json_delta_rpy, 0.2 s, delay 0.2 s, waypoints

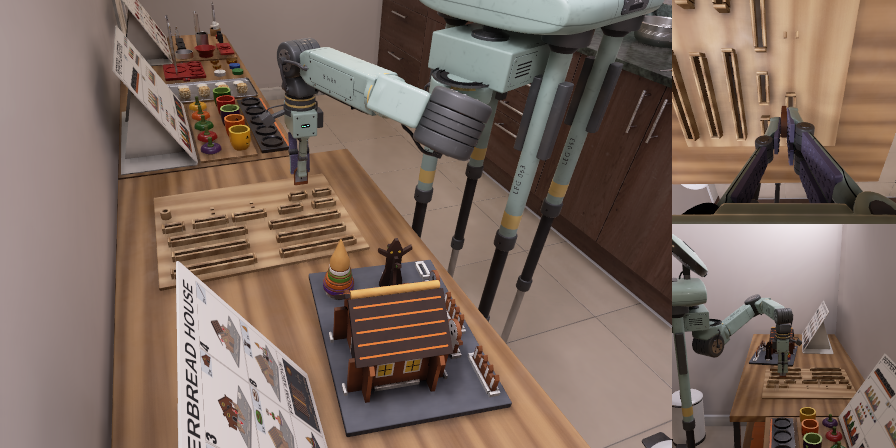R 529 -175 96, 0 0 -100, -37 -93 0, 7. Base. Camera 1081 579 618, -53 -61 -59, -77 64 3

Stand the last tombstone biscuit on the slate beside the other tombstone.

{"arm": {"position": {"x": -4.0, "y": 45.9, "z": 3.4}, "rotation": {"roll": 0.0, "pitch": 0.4, "yaw": -14.9}, "grip": 0.07}, "base": {"forward": 0.1, "left": -0.3, "turn_left": 0.0}}
